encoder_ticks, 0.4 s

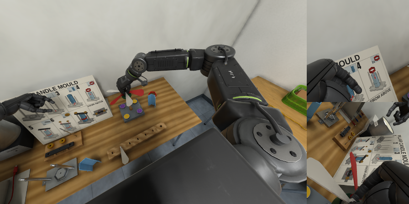R joints 88 43 -96 100 97 -45 -34, 528 -73 224, 18 -1 -98, 12 99 1, 0, tips 12 33 105, 14 46 106, 5 37 55, -8 35 49, -18 34 44. L joints 45 66 -38 104 94 -53 23, 536 243 293, -6 -57 -82, -98 21 -7, 16, tips 13 -19 105, 13 -60 106, 5 -36 62, -9 -33 56, -18 -33 50. Torso joints 792. Base. Head -27 54. Camera 119 -33 653, 52 -27 -81, -46 -89 0
3046,2535,953,3189,3156,1536,1665,0,12,33,105,14,46,106,5,37,55,-8,35,49,-18,34,44,2558,2796,1616,3227,3119,1440,2304,16,13,-19,105,13,-60,106,5,-36,62,-9,-33,56,-18,-33,50,792,0,0,2048,1735,2657

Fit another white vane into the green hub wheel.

3079,2524,909,3270,2864,1546,2144,0,14,41,102,15,39,103,5,37,54,-8,35,49,-18,34,45,2558,2796,1616,3227,3119,1440,2304,16,14,-19,105,12,-59,106,5,-36,62,-9,-33,56,-18,-32,50,792,0,0,2048,1736,2657
